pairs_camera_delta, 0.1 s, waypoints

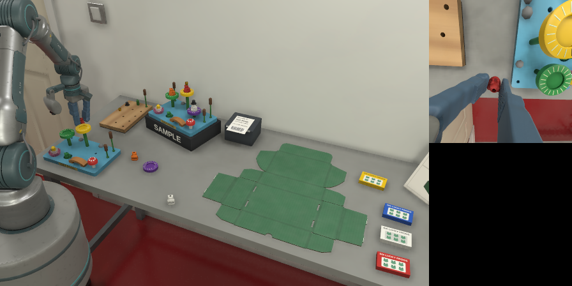R -554 -84 1582, -2 84 54, -61 42 -67, 24. Base. Camera 901, -1 -82 -57

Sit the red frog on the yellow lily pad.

position x=+13 y=-16 z=-51 rotation rx=-0.1 ry=+20.8 rz=+14.9 grip=-5 | base forward=+0 left=+1 turn_left=+0.0
